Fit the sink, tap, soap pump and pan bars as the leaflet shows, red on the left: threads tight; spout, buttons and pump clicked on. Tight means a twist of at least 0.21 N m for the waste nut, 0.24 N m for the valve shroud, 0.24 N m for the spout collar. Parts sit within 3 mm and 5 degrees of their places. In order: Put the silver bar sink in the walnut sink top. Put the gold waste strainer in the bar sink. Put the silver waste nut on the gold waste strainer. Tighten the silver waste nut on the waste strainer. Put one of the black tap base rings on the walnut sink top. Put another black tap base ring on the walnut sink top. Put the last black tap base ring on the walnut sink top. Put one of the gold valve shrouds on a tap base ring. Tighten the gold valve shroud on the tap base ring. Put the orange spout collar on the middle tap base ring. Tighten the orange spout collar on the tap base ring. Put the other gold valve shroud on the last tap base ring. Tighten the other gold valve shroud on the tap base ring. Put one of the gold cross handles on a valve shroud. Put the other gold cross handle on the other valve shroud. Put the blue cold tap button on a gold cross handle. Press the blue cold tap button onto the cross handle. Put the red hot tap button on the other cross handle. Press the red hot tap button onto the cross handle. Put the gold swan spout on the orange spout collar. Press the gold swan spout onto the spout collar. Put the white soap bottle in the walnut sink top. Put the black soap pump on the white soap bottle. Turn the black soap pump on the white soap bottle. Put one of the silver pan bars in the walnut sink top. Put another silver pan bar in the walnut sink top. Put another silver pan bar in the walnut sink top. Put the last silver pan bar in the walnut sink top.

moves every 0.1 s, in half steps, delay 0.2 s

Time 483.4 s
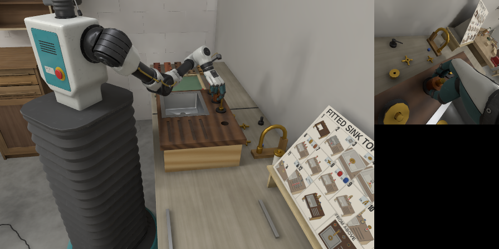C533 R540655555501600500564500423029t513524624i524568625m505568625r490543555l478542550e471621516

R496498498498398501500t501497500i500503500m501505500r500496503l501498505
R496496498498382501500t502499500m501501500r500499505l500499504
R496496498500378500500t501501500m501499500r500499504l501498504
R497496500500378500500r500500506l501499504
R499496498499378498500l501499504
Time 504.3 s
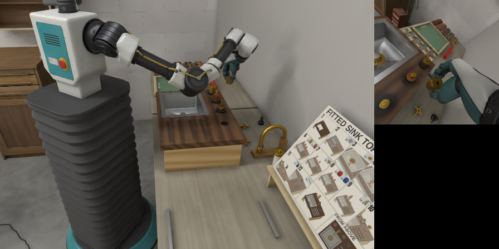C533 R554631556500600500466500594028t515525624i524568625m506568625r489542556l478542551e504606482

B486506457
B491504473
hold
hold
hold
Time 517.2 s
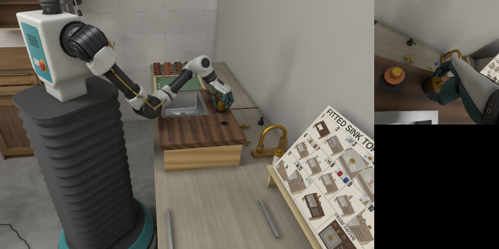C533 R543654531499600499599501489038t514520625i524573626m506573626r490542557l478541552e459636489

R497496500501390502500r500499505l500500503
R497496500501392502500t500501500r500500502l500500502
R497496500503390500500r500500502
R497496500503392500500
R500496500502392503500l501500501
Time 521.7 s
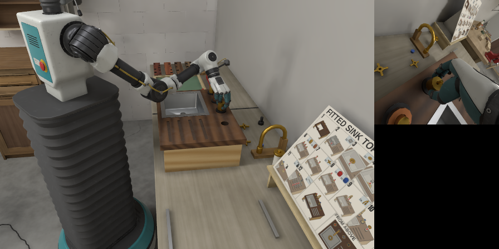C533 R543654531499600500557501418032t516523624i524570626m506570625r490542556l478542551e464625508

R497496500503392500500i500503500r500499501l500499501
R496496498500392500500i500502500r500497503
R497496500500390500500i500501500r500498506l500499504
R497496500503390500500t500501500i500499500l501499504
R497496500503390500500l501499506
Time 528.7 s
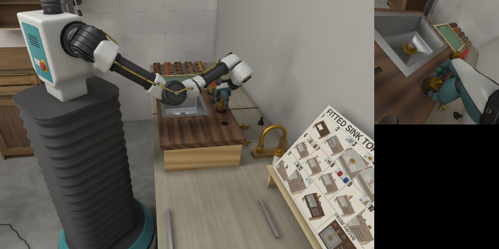C533 R543655531499600500454500589036t515521624i523573625m506572625r490540566l478539559e485614479

hold
hold
R497498500500502500500t500506500i500496500m500495500
R497496500500506500500t501501500i500500501m500499500
R497496500500520500500t501507499i500498500m500497499r500500499l500500499
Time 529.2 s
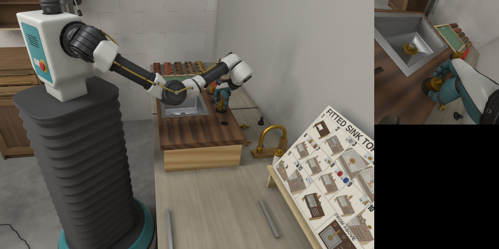C533 R543654531499600500454500589036t515521624i523573625m506572625r490540566l478539559e485614480

R496496501500540500500t502514497i499496499m500495498r500500497l501500497
R496498498499568498500t502520495i499492498m500493497
R494496499499592498500t502518495r500500497l501501497
R494496502499606498500t503519495i499491498m500492498r500500497l501501497
R494496502500610500500t503518495m500491498r500500497
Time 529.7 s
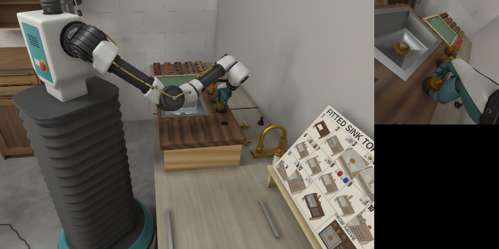C533 R543655531499600499478501598029t514525624i523570625m506568624r490540563l479539557e482618472

R495496504502608499500r500500497l500500498
R495496504499608498500t504518495r500501497l500500498
R495496504499610498500
R498496504499610498500
R498496504499610498500r499501498l500501499
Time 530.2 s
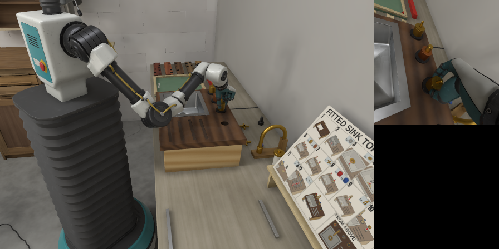C533 R543654530499600500563501577028t513526624i523569625m506568625r490540559l479540553e470630464

R498496504497610500500
R498496504497610500500
R498496504497610500500t505519495r500502499l500501499
R498496504497610500500
R498496504497610500500
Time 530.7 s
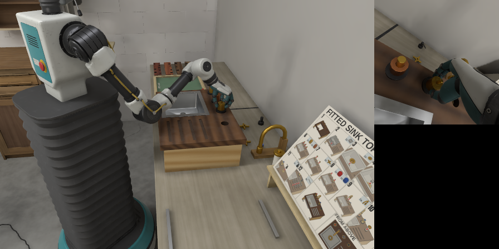C533 R543655530499600501600501496028t513525624i523569625m506568625r490541557l479541552e459637487

R500496503497610500500
R500496503497602500500
R500494503497568500500
R498494501497530500500
hold
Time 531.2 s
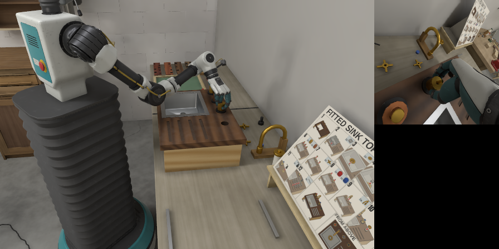C533 R543655531499600500558501418028t514525624i523569625m506568625r490543556l478542551e464626507

hold
R497496500500500500500
hold
hold
hold
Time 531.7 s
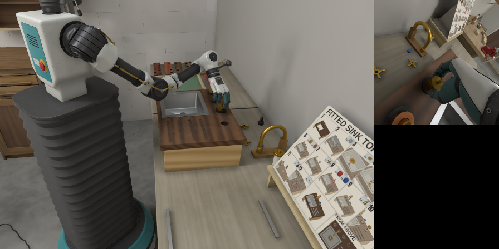C533 R543655531500600500546500411028t514525624i523569625m506568625r490543556l478542551e465623510

R500496500500498500500t505516496i500494499m499493498
R501496502498494501500t502507499i500497500m500497499
R501496502500478503500t500499500i500501500m500501500
R501496502501460502500t500497500i500503500m501503500
R498496501501432502500
R496496501500408500500i500501500m500501500
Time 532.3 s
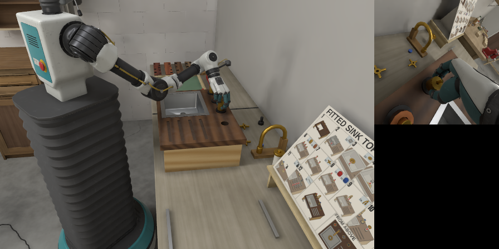C533 R543655531499600499551500414030t514524624i523570625m506568625r490543556l478542551e465624509

R494496499500394500500i500498500
R496496498500390500500
R496496498500392500500
R497496500502392499500
R497496500503392500500
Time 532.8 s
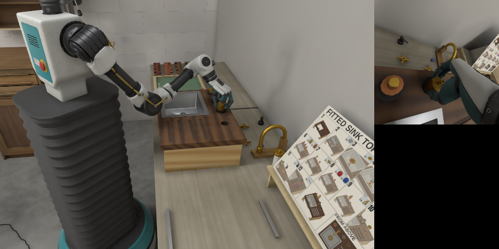C533 R543655531499600499596501472034t514522624i523570625m506571625r490543556l478542551e459635494

R498496501501390502500
R497496500501390502500
R497496500501390502500
R497498500502392503500
R498498501502392503500
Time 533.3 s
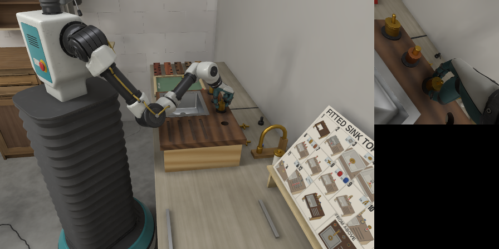C533 R543654531500600499580501560034t514522624i523570625m506571625r490543556l478542551e466634469

R500496500502392503500
R499494498502392503500
R498494501504394502500
R498496501503398500500
R496496501503430500500
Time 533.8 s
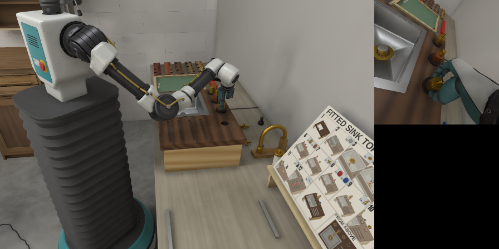C533 R543655531499600499501502600034t514522624i524570625m506571625r490543556l478542551e479622467

R496494501500468500500
hold
Rt500501500
hold
R497496500t501505500i500496500m500496500r500497510l501497509
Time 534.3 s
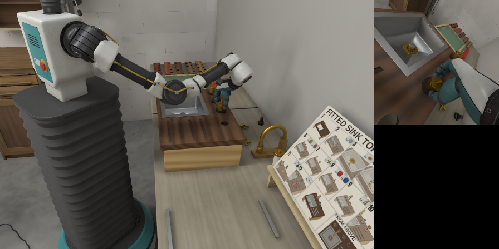C533 R543655531499600500454500589034t514522624i523570625m506571625r490543556l478542551e485614480

R497496500500502500500
R497496500500512500500t501500500i500501500m500496500
R496498498500526500500t501504500i500498500m500499500
R496498498499550498500t501512498i499495499m500496499r500501499l500501498
R496498498499578498500t502520495i499491498m500493497r500500497l501500497
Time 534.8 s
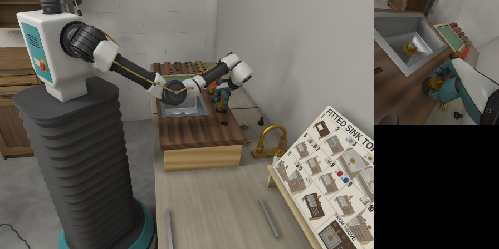C533 R543654531499600500456500590031t514523625i524569626m506568625r490540565l479539559e485614479

R496498498499600498500t503521494i499490497m500491496r500500497l501500497
R494496499500608500500t503521494i499489497m500489496r500500497l501500497
R496496501500608500500r500500497
R495496504499610498500i498488497r500500497l500500498
R495496504499610498500t504520494r500500497l500500498
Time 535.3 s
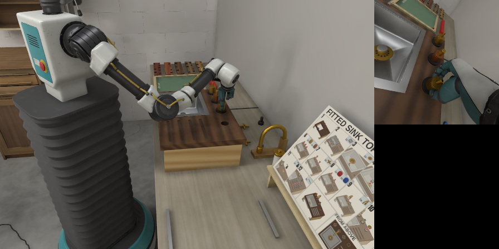C533 R543655530499600499520501598028t513526624i524569625m507568625r490540562l479539556e477624463

R497496502499610498500
R497496502499610498500t505521494r500501497l500501498
R497496502499610498500
R497496502497610500500
R497496502497610500500i499489497r499501499l500501499
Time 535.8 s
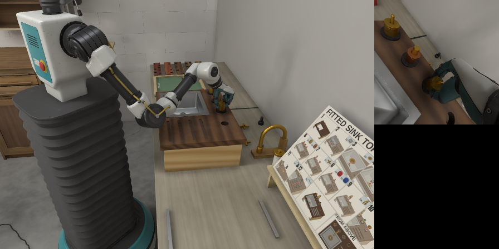C533 R543655530498600500586501551028t513525624i524568625m507568625r490540559l479539553e464635473

R497496502497610500500
R497496502497610500500
R498496504496610501500t505521494r500502499l500501499
R498496504496612501500
R497494502497592500500
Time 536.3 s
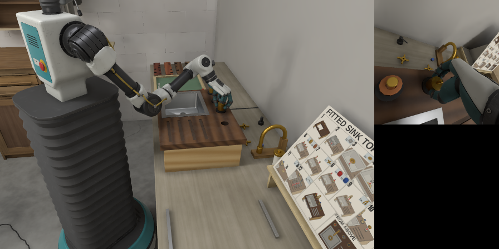C533 R543655530499600501589501454028t514525624i524568625m507567625r490541557l478541551e459633497

R498494501497552500500
hold
hold
R498494501500500500500
Rt504517495i498492498m499492497
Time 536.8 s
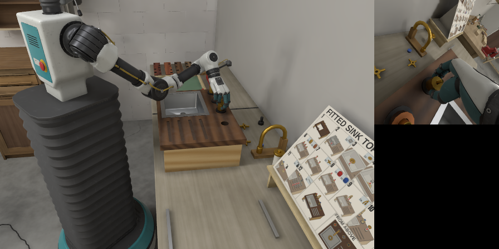C533 R543655530499600500547500412028t514525624i524568625m507567625r490543556l478542551e465623510

R498494501500498500500t501507499i499497499m500497499
R498496501500494500500t500499500i500501500m500501500
R498496501500480500500t500497500i501503500m501503500
R498496501498464501500t500497500i501503500m500503500
R497496502498436501500m500502500
